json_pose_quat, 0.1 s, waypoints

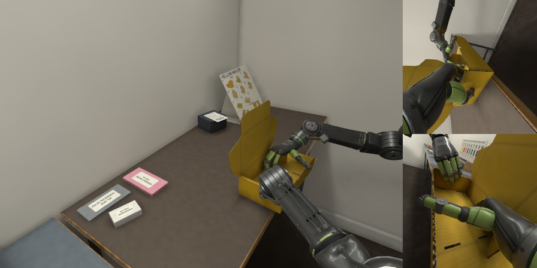R 506 -166 813, 7 44 -89, 71 61 36, 45, tips 118 14 62, 21 66 126, 4 81 125, -12 81 121, -33 57 108. L 523 23 848, 49 -22 -84, 37 93 -3, 5, tips 15 -41 121, 20 -60 123, 4 -62 122, -12 -64 121, -27 -66 109. Base. Camera 422 643 1396, 41 -79 -46, -90 -44 -4
{"right": {"position": [0.506, -0.166, 0.813], "rotation": [0.054, -0.382, -0.895, -0.224], "gripper": 0.045, "thumb": [0.118, 0.014, 0.062], "index": [0.021, 0.066, 0.126], "middle": [0.004, 0.081, 0.125], "ring": [-0.012, 0.081, 0.121], "little": [-0.033, 0.057, 0.108]}, "left": {"position": [0.523, 0.023, 0.848], "rotation": [0.274, 0.174, 0.943, -0.067], "gripper": 0.005, "thumb": [0.015, -0.041, 0.121], "index": [0.020, -0.060, 0.123], "middle": [0.004, -0.062, 0.122], "ring": [-0.012, -0.064, 0.121], "little": [-0.027, -0.066, 0.109]}, "base": [0.000, 0.000, 0.000]}

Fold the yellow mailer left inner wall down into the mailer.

{"right": {"position": [0.506, -0.166, 0.803], "rotation": [0.046, -0.381, -0.895, -0.228], "gripper": 0.046, "thumb": [0.110, 0.012, 0.079], "index": [0.021, 0.066, 0.125], "little": [-0.034, 0.058, 0.108]}, "left": {"position": [0.520, 0.019, 0.850], "rotation": [0.315, 0.178, 0.928, -0.086], "gripper": 0.000, "thumb": [0.020, -0.071, 0.104], "index": [0.020, -0.049, 0.118], "middle": [0.004, -0.058, 0.121], "ring": [-0.012, -0.065, 0.121]}}
